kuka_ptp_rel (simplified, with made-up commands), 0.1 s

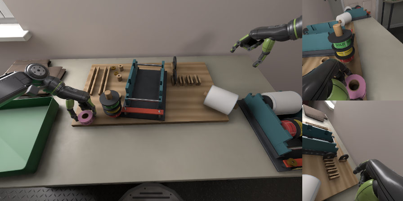R joints 83 62 -69 71 114 -68 -38, 568 -354 220, 6 18 -98, 71 69 17, 56, tips 15 -2 124, 15 95 125, 6 44 74, -10 40 66, -22 39 60. L joints 65 60 -78 81 125 -76 -54, 416 270 38, -41 -13 -90, -29 96 -1, 34, tips 15 -13 124, 15 -80 125, 6 -44 67, -10 -40 59, -21 -40 54. Torso joints 343. Base. Head 0 52. Camera 98 0 545, 62 0 -78, 0 -100 0

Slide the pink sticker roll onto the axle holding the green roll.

R: GRIP(56.1)
L: PTP_REL {A1 0.46, A2 0.19, A3 0.27, A4 0.35, A5 0.02, A6 -0.45, A7 0.59}
L: GRIP(18.7)
